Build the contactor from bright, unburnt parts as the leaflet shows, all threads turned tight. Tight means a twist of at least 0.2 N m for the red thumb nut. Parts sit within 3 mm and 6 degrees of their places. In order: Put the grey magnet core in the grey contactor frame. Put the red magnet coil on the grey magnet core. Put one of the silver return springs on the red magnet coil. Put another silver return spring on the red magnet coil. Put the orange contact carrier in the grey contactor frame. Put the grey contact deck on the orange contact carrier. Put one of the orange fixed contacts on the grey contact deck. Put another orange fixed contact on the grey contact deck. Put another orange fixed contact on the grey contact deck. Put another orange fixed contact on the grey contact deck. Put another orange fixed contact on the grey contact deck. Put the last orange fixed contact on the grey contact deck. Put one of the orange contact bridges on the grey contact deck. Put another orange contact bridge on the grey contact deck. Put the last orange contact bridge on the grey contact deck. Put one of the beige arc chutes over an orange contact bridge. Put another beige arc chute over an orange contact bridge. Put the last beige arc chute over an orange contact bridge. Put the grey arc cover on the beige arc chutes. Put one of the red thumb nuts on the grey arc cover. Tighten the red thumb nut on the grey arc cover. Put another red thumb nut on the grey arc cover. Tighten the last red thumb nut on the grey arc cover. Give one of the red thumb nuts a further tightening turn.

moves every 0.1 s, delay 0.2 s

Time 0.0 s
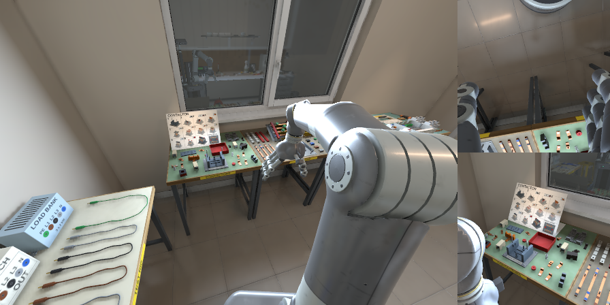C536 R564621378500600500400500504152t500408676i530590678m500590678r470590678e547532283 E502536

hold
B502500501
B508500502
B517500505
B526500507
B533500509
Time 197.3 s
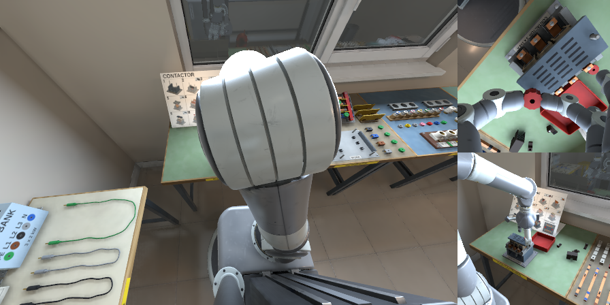C556 R513640362499600499426500567018t500476658i530594676m500518659r470595676e508526274 E497556

R500504500
R500504500
R500504500
R500504500
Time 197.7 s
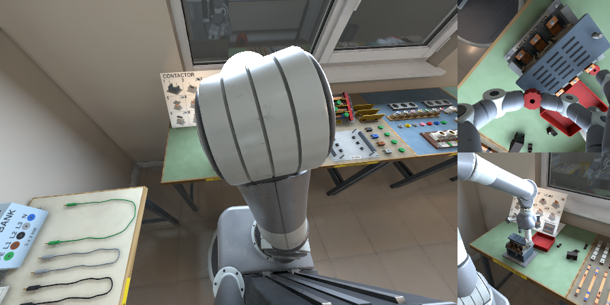C556 R513642362499600499426500567018t500476658i530594676m500518659r470595676e507527275 E497556

hold
hold
hold
hold
hold
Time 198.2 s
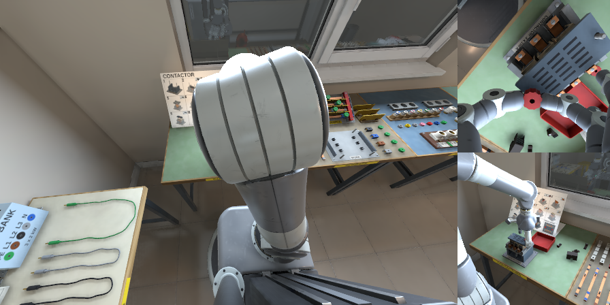C556 R513643362499600499426500567018t500476658i530594676m500517659r470595676e507527276 E497556

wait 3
R501501500500522500500
R501501501500545500500t500506498m500490495e466513497
R501501500500552500500t500505498
R501501500500552500500m500490496e454523498
R501501500500553500500
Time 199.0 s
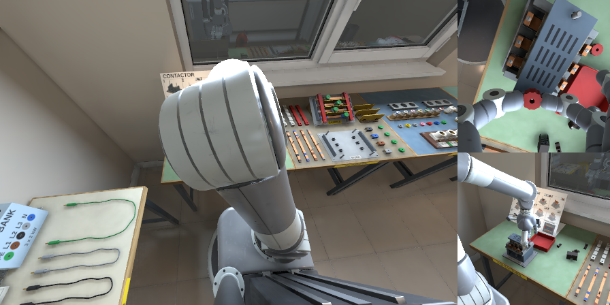C556 R513643362499600500470499595018t500476658i530594676m500517659r470595676e496531274 E497556

R501501500500553500500
R501501500500552500500
R501501500500552500500e458537506
R500501500500553500500
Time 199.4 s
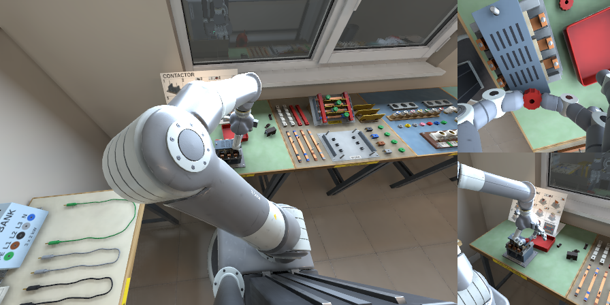C556 R513643362500600501548499588018t500476658i530594676m500517659r470595676e476544275 E497556

R500501500500553500500m500492496
R500501500500552501500t500505498
R500501500500552501500
R500501501499553500500e475543515
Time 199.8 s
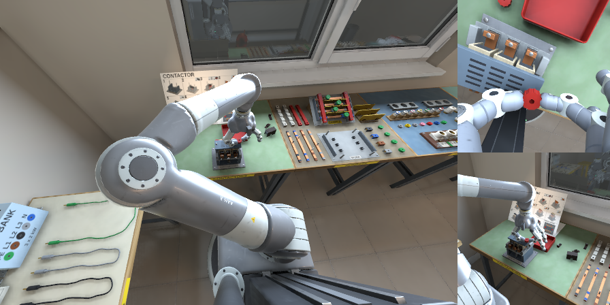C556 R514643361500600502596499527018t500476658i530594676m500517659r470595676e460561278 E497556

R500501501499553500500
R500501501500552500500
R499500501500552500500
R499501501500553500500e489542518
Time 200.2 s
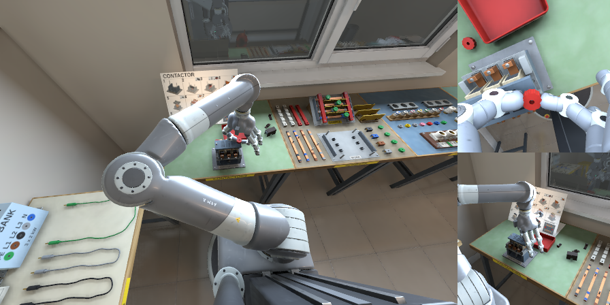C556 R514643361501600501586499449018t500476658i530594676m500517659r470595676e451580284 E497556

R499501501500551501500t500504498m500493497
R500500501499540501500t500501500m500497499
R500500502499523501500t500499500m500501500
R500500502499490501500t500497500m500501500
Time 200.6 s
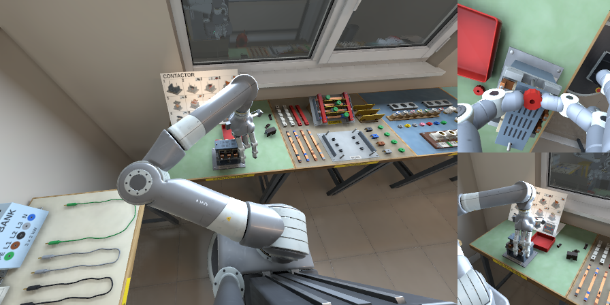C556 R513643361501600500530500405019t500476658i530594676m500518659r470595676e447595290 E497556

R500499501499459501500t500496500m500501500
R501498501500446501500t500497500e510459486
R501499501500444501500t500499500i500502499m500501499r500502499
R500500501500444500500t500501500
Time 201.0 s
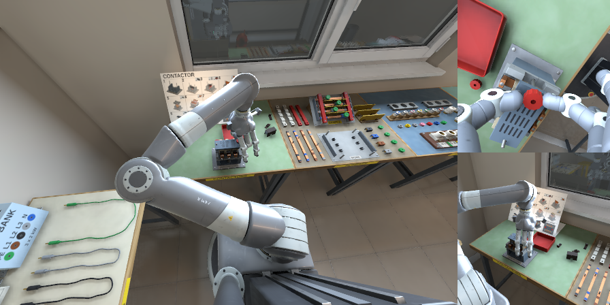C556 R513642361500600500569500428025t500473658i530594676m500521660r470595676e449584287 E497556

R500500500501444500500t500501500
R500499500501444500500i500503499m500501500r500503499
R500499500500445499500i500504498r500504498e524461486
R500500500500445499500i500508496r500508496
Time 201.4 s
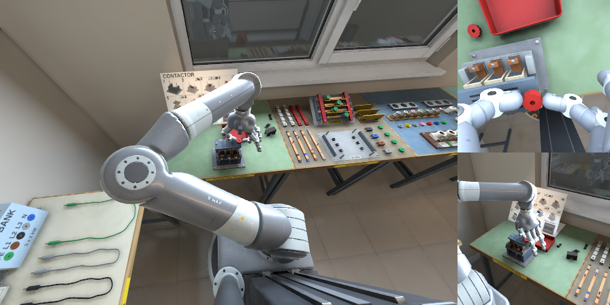C556 R513642362500600500600500507025t500473658i530596675m500522659r470597675e459564280 E497556

R500500500501444500500i500510495r500510495
R500499500501445500500i500509495r500509495e536462490
R500499500500445500500i500507496r500506496
R500500500500444500500t500501500
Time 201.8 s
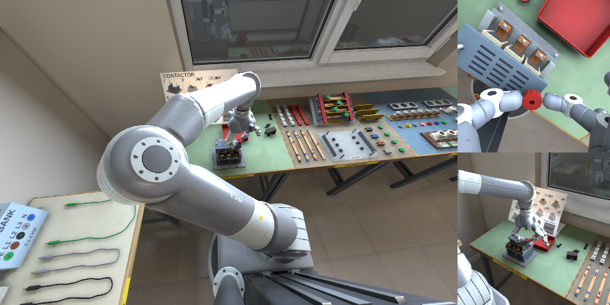C556 R513642362500600501559499580025t500473658i530606670m500522659r470607670e473546275 E497556

R500500500500445500500i500507496m500501501r500507496e544469497
R500500499500445500500i500506496r500506496
R499500500500445500500i500514490m500497501r500513490
R500499500500445500500t500503499i500510492m500497499e545482502
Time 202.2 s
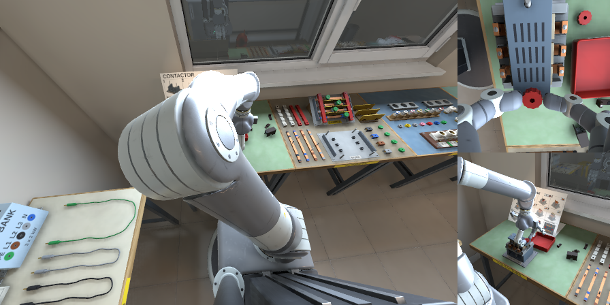C556 R513643362500600500476500597025t500474658i530614666m500522660r470615665e494532274 E497556

R500499500500452500500t500508497i500503498m500489495r500507494
R500500500500491500500t500513494i500492506m500481489r500499500
R501500500500534500500t500515493i500492506m500479488r500494504e472509497
R500500500500552499500t500513494i500492506m500480489r500494505
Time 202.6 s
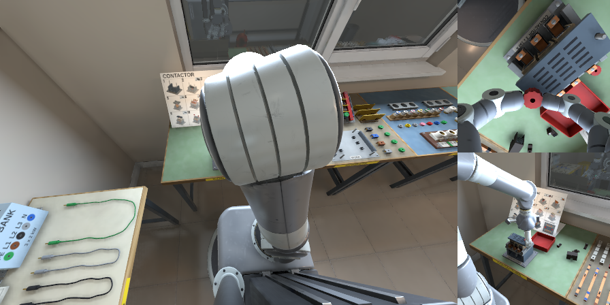C556 R513642362499600500429499570019t500477657i530620661m500519659r470618663e508526275 E497556

R500499500500555499500t500513494i500492505r500496503
R500499501500554500500t500512494i500492505m500482491r500498501e452526499
R500500501500553500500t500511495i500492505m500484492
R500500501500553500500t500510495i500492505m500485493r500498501
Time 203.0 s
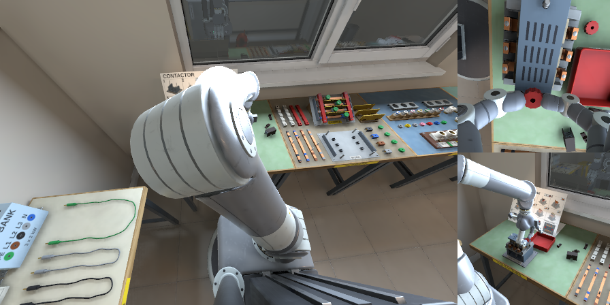C556 R513642362500600500502500600018t500477657i530609668m500518659r470610669e487536274 E497556

R500500501500553500500t500509496i500492505m500487494r500495503
R500500501500553500500i500491504m500488494r500494503e459538508
R500500501500553500500t500508496i500494503m500489495r500495503
R500500501500553500500i500495502r500496502
